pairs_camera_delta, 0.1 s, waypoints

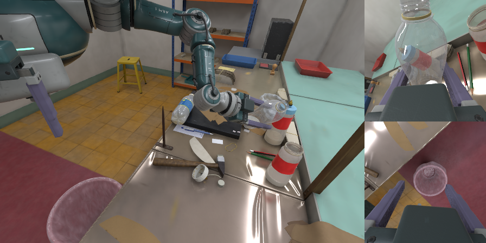R -259 22 275, -4 80 59, -92 20 -34, 80. L 271 -16 536, 90 20 38, -13 97 -20, 57. Camera 1208, 4 -80 -59

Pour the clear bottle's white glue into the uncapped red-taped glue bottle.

R: position x=+0 y=+0 z=-1 | L: position x=+14 y=+1 z=+2 rotation rx=+13.2 ry=-0.5 rz=-2.2 grip=-2
